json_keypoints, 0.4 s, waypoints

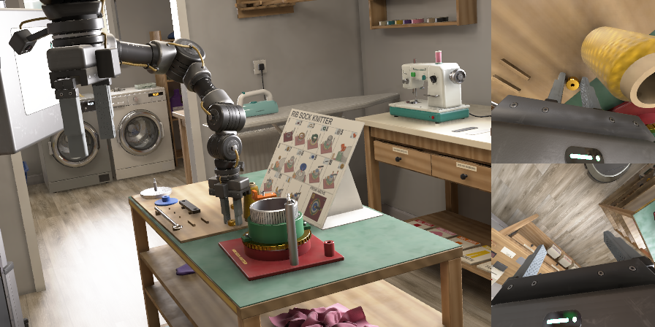R 396 -494 427, 0 0 -100, 0 100 0, 110. L 449 377 23, 0 0 -100, 85 -53 0, 29. Base. Camera 676 -1294 557, -10 97 -22, 99 8 -10
{"right": {"points": [396.3, -493.6, 546.7, 396.2, -558.6, 426.7, 396.3, -428.6, 426.7]}, "left": {"points": [448.7, 376.5, 142.5, 470.1, 363.8, 22.6, 428.1, 389.8, 22.5]}, "base": [0.0, 0.0, 0.000]}

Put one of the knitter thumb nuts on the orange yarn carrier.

{"right": {"points": [396.1, -494.1, 546.5, 396.1, -559.1, 426.5, 396.1, -429.1, 426.5]}, "left": {"points": [450.1, 376.8, 150.1, 458.4, 371.1, 30.1, 441.1, 382.0, 30.1]}}
